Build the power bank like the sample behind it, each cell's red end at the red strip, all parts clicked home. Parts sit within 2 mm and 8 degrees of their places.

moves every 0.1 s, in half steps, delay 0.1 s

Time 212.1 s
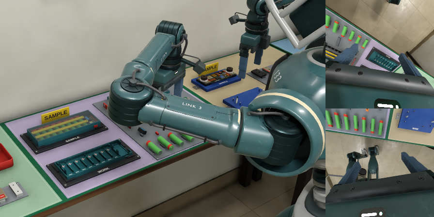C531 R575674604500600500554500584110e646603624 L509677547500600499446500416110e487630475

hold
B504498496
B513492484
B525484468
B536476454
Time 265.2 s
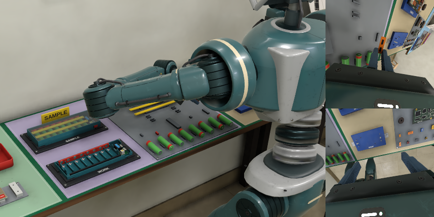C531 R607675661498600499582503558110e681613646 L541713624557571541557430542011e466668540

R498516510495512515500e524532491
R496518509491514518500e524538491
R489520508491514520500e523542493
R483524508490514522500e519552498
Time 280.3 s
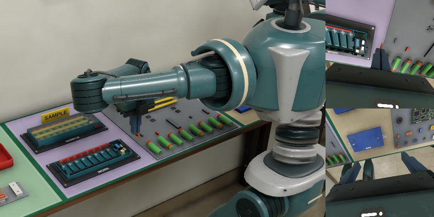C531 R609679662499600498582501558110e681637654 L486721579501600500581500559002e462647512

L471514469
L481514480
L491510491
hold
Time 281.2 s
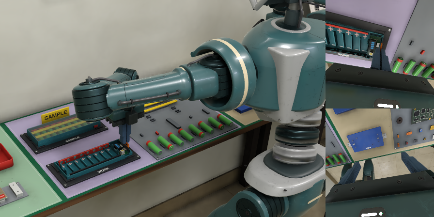C531 R609679662499600498582501558110e681637654 L480724573500600500581500559002e464647503

L500514500
hold
hold
hold
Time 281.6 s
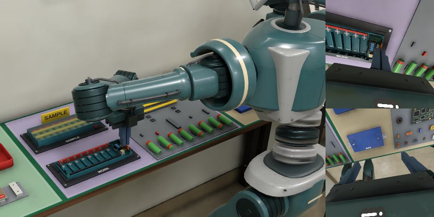C531 R609679662499600498582501558110e681637654 L480726573500600499581500559002e464647503

L500508500
L500514500500498500510
L500512500500498500507
L500504500500500500500
hold
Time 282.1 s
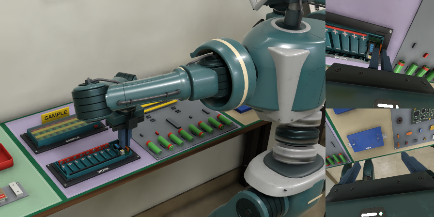C531 R609679662499600498582501558110e681637654 L480728573500600500581500559008e464648504

L502498501
L500492500
L502486501
L506488505
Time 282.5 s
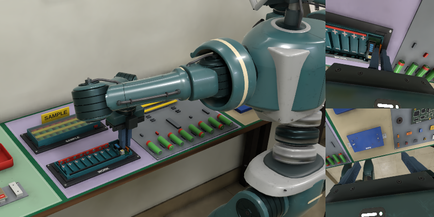C531 R609679662499600498582501558110e681637654 L480727573501600499581500559008e464647504

L511496510
L508508506
L504520502
L500528500
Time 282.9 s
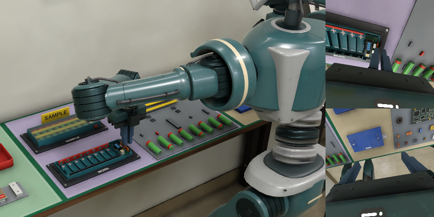C531 R609679662499600498582501558110e681637654 L482727574500600499581500559008e464648505

L500534500
L499536497
hold
hold
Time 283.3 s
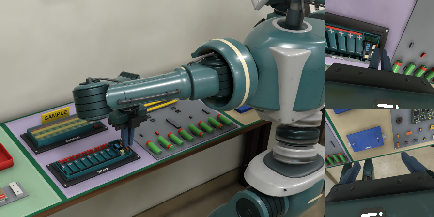C531 R610679662499600499582502558110e681637654 L482728575499600500581501559008e464648506

hold
L499500497
L503472499
L515464511
L528472524501502498515
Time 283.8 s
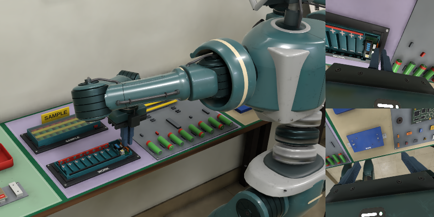C531 R609679662500600498582501558110e681638654 L482725575500600499581500559008e464648506

L542488542501504498500e487502551
L555496552500504500500e484504572
L567498560500504500500e489512594
L571502564500506500500e493512600
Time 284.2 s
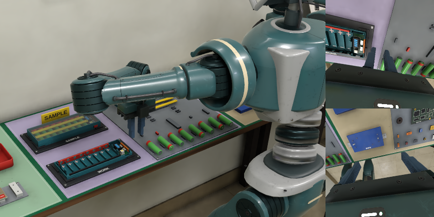C531 R609679662500600499582501558110e681638654 L492722584500600499582500557023e461649520

L560506555e500514589
L548508544500504500500
L531510528
L518510517
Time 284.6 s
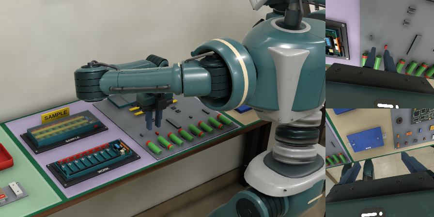C531 R609679662500600499582501558110e681637654 L503723594500600499584500555023e461651534

L507506508
L501502503
hold
hold
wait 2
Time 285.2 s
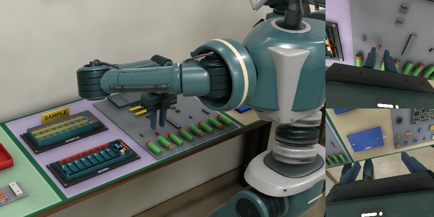C531 R609679662499600498582501558110e681637654 L506724596500600499584500554023e461653537

L498500499500502500500
hold
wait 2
L500514500500498500491
L500526500500496500500
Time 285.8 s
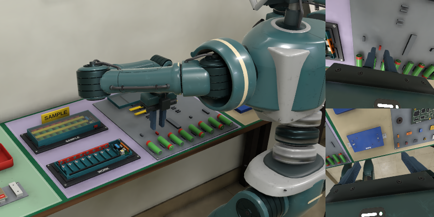C531 R609679662499600498582501558110e681637654 L505724596500600499584500554023e461653537

L501530498
L500526500
L500516500
hold
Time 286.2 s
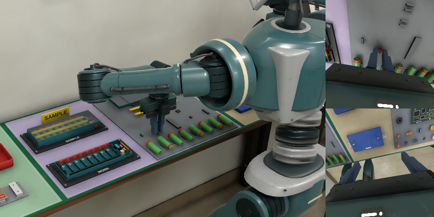C531 R609679662499600498582501558110e681637654 L505730596500600499583500555014e462655537

hold
L500500500502500501487
hold
L500500500500500500500
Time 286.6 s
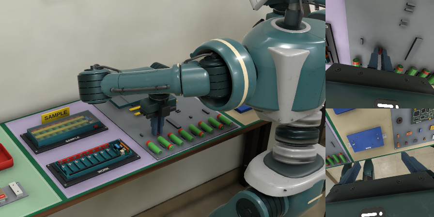C531 R609679662499600498582501558110e681637654 L505731596500600500583500555006e462656537

hold
hold
hold
L500478500
L499458497500496500500
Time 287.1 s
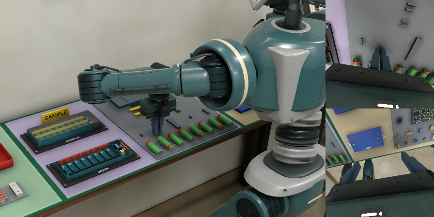C531 R609679662499600498582501558110e681637654 L505730596500600499583500555005e462655537

L493458488500480500500
L483468474500460500500
L471478458500434500500
L461484442498416499500e496482419
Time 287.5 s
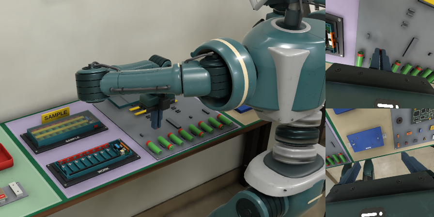C531 R609679662499600498582501558110e681637654 L504723593500600500574500567005e461652533

L452490429498408499500
L445494419500404500500
L444500416500404500500
L445506419500406500500
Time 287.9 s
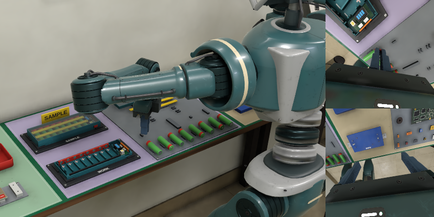C531 R609679662499600498582501558110e681638654 L492720577501600500510500599005e463648506

L455510432498410499500
L465512448498418499500
L478514467500440500500
L488514483500466500500
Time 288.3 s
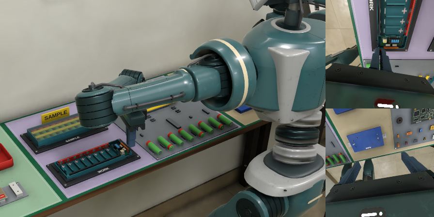C531 R609679662499600498582501558110e681638654 L484722564501600500450501586005e469646492

L494510493500484500500
hold
hold
hold
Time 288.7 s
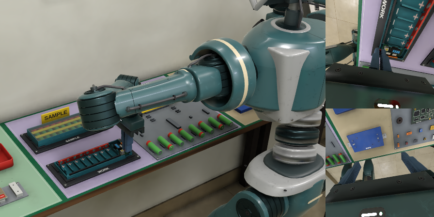C531 R609679662499600498582501558110e681638654 L482724562501600500441500580005e469645491

hold
hold
L502500501
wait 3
L500508500
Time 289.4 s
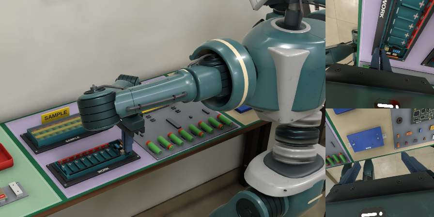C531 R609679662499600498582501558110e681638654 L483724562501600500441500581005e469646492

L500516500
L498520499
L498520499
L500512500
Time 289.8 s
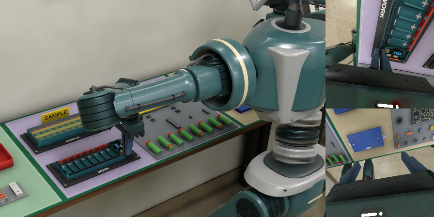C531 R609679662499600498582501558110e681638654 L483727562501600500441501581005e469646492

L500504500499502502500
hold
hold
L502500501501500498510
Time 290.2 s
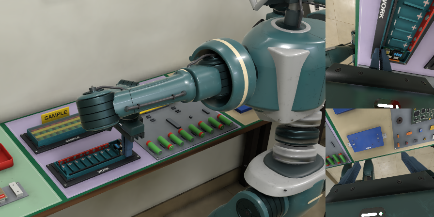C531 R609679662499600498582501558110e681638654 L483728562500600500441500581005e468647493

L502500501501500498505
hold
hold
hold
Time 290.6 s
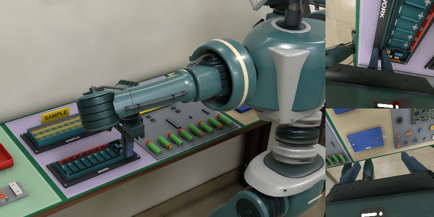C531 R609679662499600498582501558110e681638654 L483728562501600500441501581010e469647493

L500494500
L501488498
L503490493
L508498488
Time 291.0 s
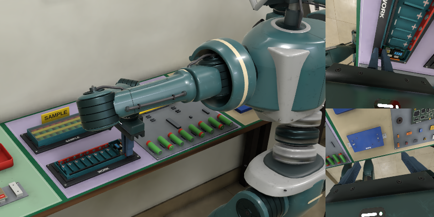C531 R609679662499600498582501558110e681638654 L483727562501600500442500581010e469646492

L507508490
L502516496
L500524500
L500532500
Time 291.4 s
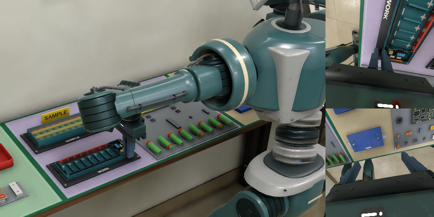C531 R609679662499600499582501558110e681637654 L484728561500600501441500581009e469646491

L500534500
L497534496496498498500
hold
hold
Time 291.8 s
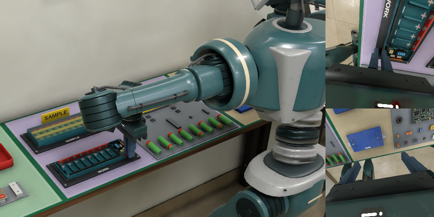C531 R610679662499600499582502558110e681637654 L484728561500600501441499581009e469646491

L495502496
L499474497
L513466510
L535474523500500500540
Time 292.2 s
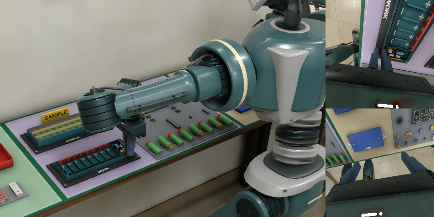C531 R609679662500600499582501558110e681638654 L485724561501600500441501581010e469646491

L554488536500500500540e476510551
L563496545500500500540e470514572
L561500544500500500540
L554502536500500500540
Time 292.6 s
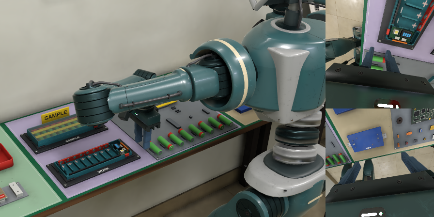C531 R609679662500600498582501558110e681638654 L497722570500600500441500581040e464649504

L539506525500500500535
L525508516
L512504508
hold
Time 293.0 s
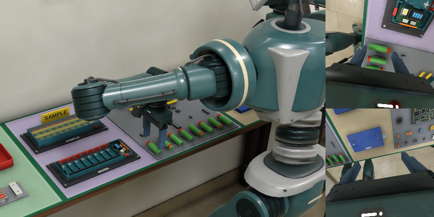C531 R609679662499600499582501558110e681638654 L503723574500600500441500581072e462652512

L500500500
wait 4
L498502499
hold
hold
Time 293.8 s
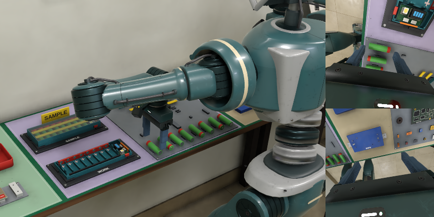C531 R609679662499600498582501558110e681638654 L503723574500600500441500581075e462652512

hold
L500506500
L500514500
L500522500
L500524500
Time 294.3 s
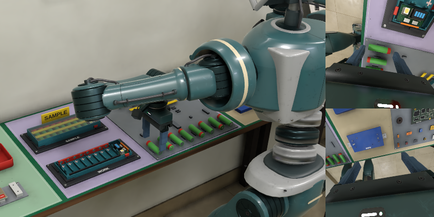C531 R609679662499600498582501558110e681638654 L503725573500600500441500581075e462652512

L500516500
L500506500
hold
L500500500500500500460
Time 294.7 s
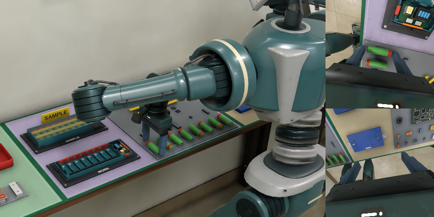C531 R609679662499600498582501558110e681638654 L503728573500600500441500581075e463654512

L500500500500500500460
L500500500500500500460
L500500500500500500460
L500500500500500500490
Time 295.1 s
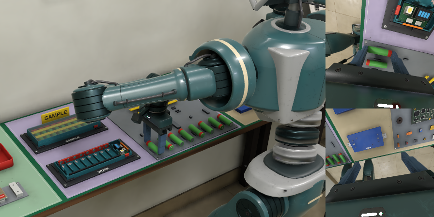C531 R609679662499600498582501558110e681638654 L503728573500600500441500581063e463654512

L500500500500500500490
L500500500500500500490
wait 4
L500478500
L498458499
L484458492
L466470484
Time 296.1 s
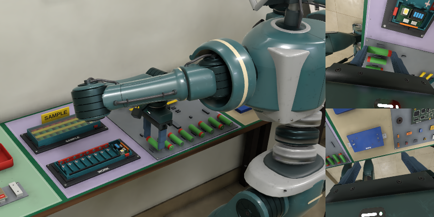C531 R609679662499600498582501558110e681638654 L502722573500600500441500581063e463651510

L446480474
L428484466
L412490456
L401492451
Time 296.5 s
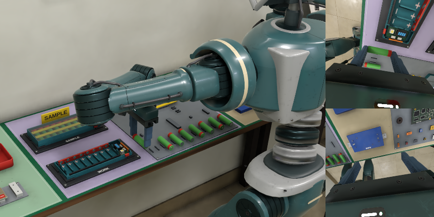C531 R609679662499600498582501558110e681638654 L487718566501600500441500581063e467646495

L397496451
L397498451
L396500449
L396502449
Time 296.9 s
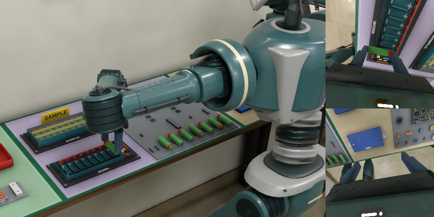C531 R609679662499600498582501558110e681638654 L465718556501600500441501581063e474642484

L398506450
L402510454
L419512462
L438512471
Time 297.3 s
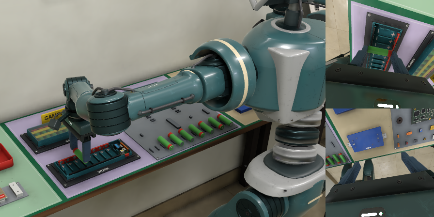C531 R609679662499600498582501558110e681638654 L445720546501600500441500581063e475641481

L462514482
L476514489
hold
L499502497
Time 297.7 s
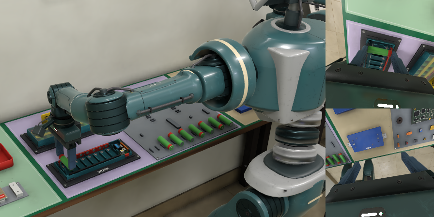C531 R609679662499600498582501558110e681638654 L439722543501600500441500581063e475641482

hold
L500500500
hold
L500506500
L500512500
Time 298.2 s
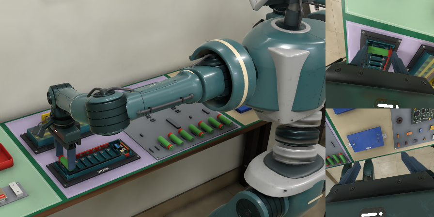C531 R609679662499600498582501558110e681638654 L439722543501600500441500581063e475641482

L501514498
L501510498
L501508498
L500510500
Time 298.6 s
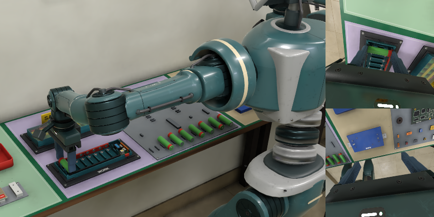C531 R609679662499600498582501558110e681638654 L439725543501600500441500581063e475642482

L500512500
L499510502
L499506502
hold
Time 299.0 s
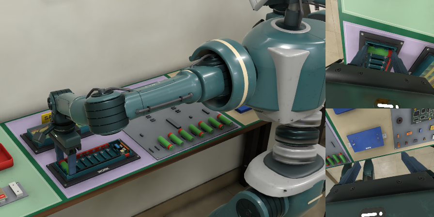C531 R609679662499600498582501558110e681638654 L439727543501600500441500581063e474642483

hold
L500502500500500500510
L500502500500500500505
hold
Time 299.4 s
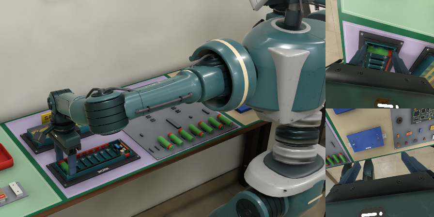C531 R609679662499600498582501558110e681638654 L439727543501600500441501581068e474642483

hold
L500496500
L500486500
L500484500500500500480
L500490500
